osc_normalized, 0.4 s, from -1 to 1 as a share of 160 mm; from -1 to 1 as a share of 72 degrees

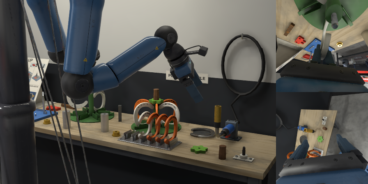R 419 -301 270, 55 -14 -83, -68 -66 -34, 94. L 409 545 130, -38 32 -87, -65 -76 0, 13. Base. Camera -567 -1189 544, 62 76 -21, 77 -63 -1

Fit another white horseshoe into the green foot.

[0.000, 0.000, 0.000, 0.000, 0.000, 0.000, -1.00, -0.001, -0.005, -0.025, 0.000, 0.000, 0.000, 0.99, 0.000, 0.000, 0.000]
